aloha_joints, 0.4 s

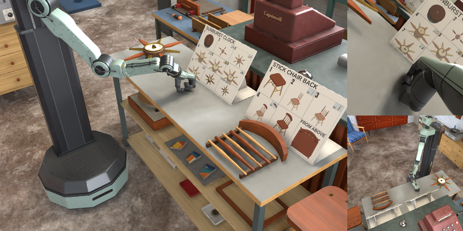R joints -45 32 71 29 -78 -51, 464 537 -3, 0 2 -100, -10 99 2, 1, tips 23 41 128, 25 69 130, 8 53 87, -13 48 78. Torso joints 582. Base. Camera 1886 -411 1105, -69 42 -60, 55 83 -5
[-0.783, 0.550, 1.233, 0.509, -1.357, -0.894, 0.01, 0.023, 0.041, 0.128, 0.025, 0.069, 0.130, 0.008, 0.053, 0.087, -0.013, 0.048, 0.078, 0.582, 0.000, 0.000, 0.000]

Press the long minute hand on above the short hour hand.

[-0.783, 0.556, 1.279, 0.504, -1.402, -0.869, 0.00, 0.023, 0.053, 0.122, 0.027, 0.056, 0.124, 0.008, 0.053, 0.082, -0.013, 0.048, 0.072, 0.582, 0.000, 0.000, 0.000]
